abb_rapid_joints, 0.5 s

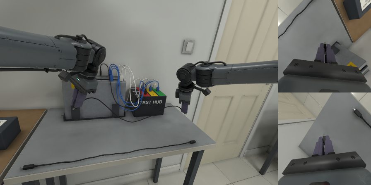R joints -7 27 -31 101 8 -82 -23, 369 -276 110, 17 -30 -94, -75 58 -32, 10. L joints -2 27 -37 108 6 -93 -17, 374 227 164, 17 30 -94, 75 58 32, 10. Torso joints 641. Base. Camera -144 156 405, 89 -30 -35, -29 -95 10
T_ROB_R: MoveAbsJ [-7.3,27.1,-30.9,100.6,7.8,-81.7,-22.6], vmax, fine, tool0;
T_ROB_R: g_MoveTo 9.7;
T_ROB_L: MoveAbsJ [-2.4,27.1,-36.6,108.0,6.3,-92.7,-17.1], vmax, fine, tool0;
T_ROB_L: g_MoveTo 9.7;
Set_torso [640.8];
Set_base [0.0,0.0,0.0];

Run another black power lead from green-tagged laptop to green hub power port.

T_ROB_R: MoveAbsJ [-10.2,19.8,-21.3,105.4,10.3,-74.5,-18.7], vmax, fine, tool0;
T_ROB_R: g_MoveTo 0.0;
T_ROB_L: MoveAbsJ [0.1,23.3,-33.3,113.5,11.9,-89.9,-10.1], vmax, fine, tool0;
T_ROB_L: g_MoveTo 0.0;
Set_base [-0.1,0.0,0.0];
